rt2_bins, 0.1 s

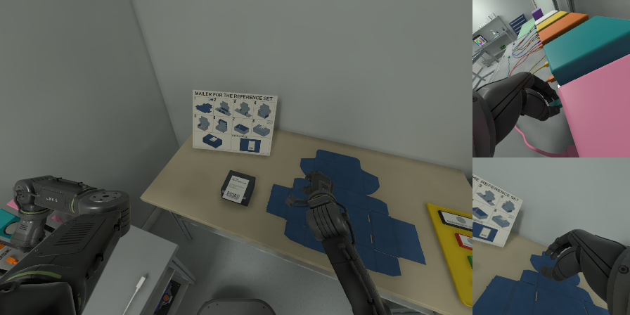R 465 -231 1015, 52 2 -85, 76 -48 45, 21, tips 13 22 104, 20 56 106, 5 57 105, -8 34 56, -18 33 50. L 324 636 904, 4 23 -97, 98 -21 -1, 7, tips 11 -29 104, 21 -47 105, 6 -50 104, -9 -36 47, -18 -35 43. Base. Head 0 48. Camera 132 1 1513, 67 0 -74, 0 -100 0

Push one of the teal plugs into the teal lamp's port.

0 128 128 128 128 128 128 187 128 128 128 128 128 128 128 128 128 128 128 128 128 128 128 129 129 129 128 128 128 255 128 131 130 129 127 129 128 127 129 128 128 128 128 128 128 128 128 128 128 128
